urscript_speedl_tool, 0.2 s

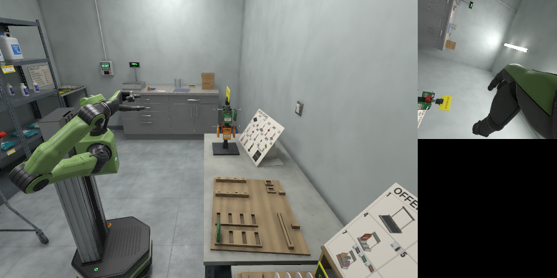R -308 242 925, 87 9 48, -41 -38 83, 50, tips 15 2 124, 15 91 125, 6 43 74, -10 40 66. Base. Camera 1579, 0 42 91, 100 -1 0

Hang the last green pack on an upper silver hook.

speedl(in_tool([-0.125, -0.055, 0.040, -0.09, -0.21, 0.64]), a=5)
rq_move(121)
set_thumb([0.000, 0.000, 0.000])
set_index([0.000, 0.000, 0.000])
set_middle([0.000, 0.000, 0.000])
set_ring([0.000, 0.000, 0.000])
set_base([0.000, 0.000, 0.00])
